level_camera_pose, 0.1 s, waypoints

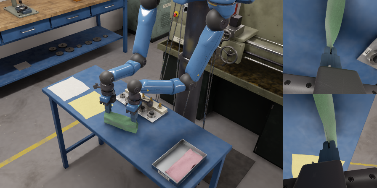R -161 1044 1247, 0 100 0, -44 0 -90, 2. L -12 1043 1174, 1 100 0, 44 0 90, 2. Base. Camera 1141, 2 59 80, 100 -3 0
R460761562500600500456500410002 L497761543501600500544500590002 B500500500

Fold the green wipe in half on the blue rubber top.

R461763563500600500455500411000 L498762545500600501544499590000 B500501500
